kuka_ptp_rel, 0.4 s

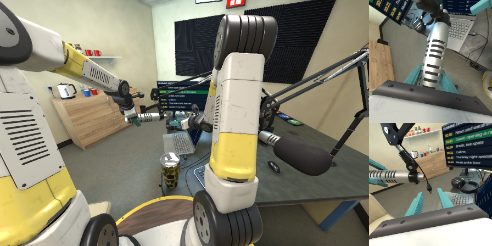R joints -2 16 -20 134 120 51 23, 632 -143 304, 81 47 -34, 50 -87 0, 44. L joints 4 13 16 110 -22 27 123, 655 84 336, 54 -12 -83, -84 -16 -52, 52. Camera -48 -23 661, 86 -22 -47, -25 -97 0

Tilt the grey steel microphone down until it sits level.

L: PTP_REL {A1 7.32, A2 0.95, A3 4.94, A4 3.70, A5 9.68, A6 -8.38, A7 -8.13}
L: GRIP(42.0)
